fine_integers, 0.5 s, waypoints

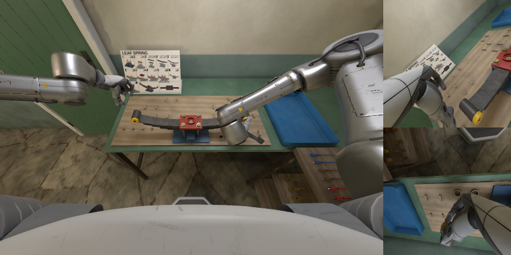R 518 -278 187, 77 -63 -7, 1 13 -99, 0, tips 18 39 122, 19 62 123, 7 47 80, -11 44 72. L 574 297 278, -2 -2 -100, -94 33 1, 28, tips 15 -20 122, 17 -82 123, 7 -47 80, -11 -43 71. Base. Head 0 55. Camera 128 1 692, 57 0 -82, 0 -100 0
51800,-27803,18669,-7311,17757,-15659,0,1771,3884,12248,1936,6168,12323,710,4713,8045,-1060,4357,7161,57417,29726,27766,18023,-25443,55,2806,1469,-2018,12227,1653,-8155,12339,673,-4733,8029,-1062,-4348,7102,0,0,0,-15,9588

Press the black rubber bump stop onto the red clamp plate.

49237,-28464,19083,-7269,17802,-15643,14,1795,3816,12320,1890,6024,12292,697,4758,8013,-1060,4361,7197,58408,20613,26447,15036,-26454,258,2949,1481,-1895,12227,1657,-8259,12338,674,-4735,8039,-1062,-4369,7062,-5,4,1,-59,9582
